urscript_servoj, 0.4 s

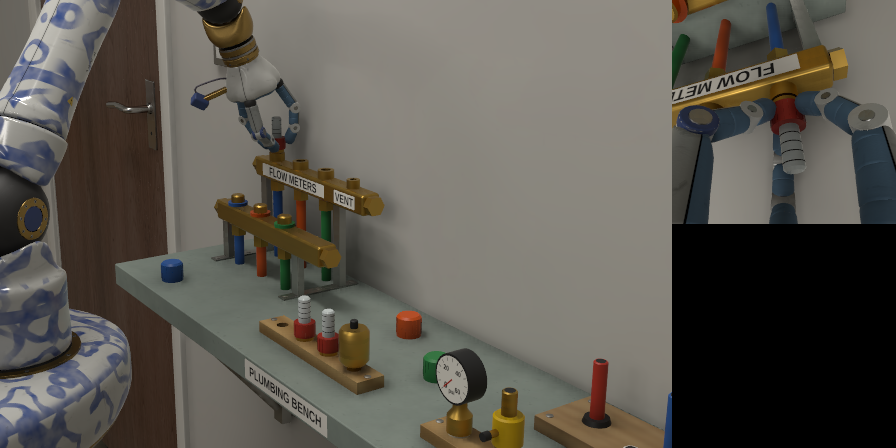R joints -5 32 7 76 -20 55 0, 667 53 200, 35 -15 -92, 89 36 28, 22, tips 0 -16 144, 19 8 146, -19 10 147. Torso joints 527. Base. Camera -685 -931 541, 81 52 -28, 54 -84 0
servoj([-0.0942, 0.5600, 0.1241, 1.3205, -0.3502, 0.9597, 0.0044])
rq_move(215)
set_thumb([0.000, -0.016, 0.144])
set_index([0.019, 0.008, 0.146])
set_middle([-0.019, 0.010, 0.147])
set_torso([0.527])
set_base([0.000, 0.000, 0.0000])

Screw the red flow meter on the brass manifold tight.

servoj([-0.2126, 0.5666, -0.0638, 1.3114, -0.2161, 0.9309, 0.8217])
rq_move(242)
set_thumb([0.000, -0.008, 0.141])
set_index([-0.002, 0.009, 0.137])
set_middle([0.000, 0.000, 0.136])
set_base([0.000, 0.000, 0.0004])
